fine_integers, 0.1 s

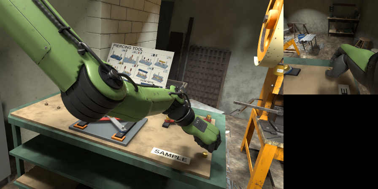R 442 -642 60, 48 -15 -86, -24 -97 4, 17, tips 15 24 124, 15 70 126, 6 44 74, -10 40 66. Base. Camera -205 -603 427, 90 28 -34, 34 -94 10
44205,-64225,6039,29174,-3454,7857,1711,1529,2450,12439,1492,6950,12578,643,4371,7421,-983,4037,6605,0,0,0

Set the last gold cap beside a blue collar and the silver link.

44301,-64504,4008,29486,-3334,7910,1678,1548,2385,12441,1482,6920,12572,637,4384,7444,-982,3977,6572,-3,0,3
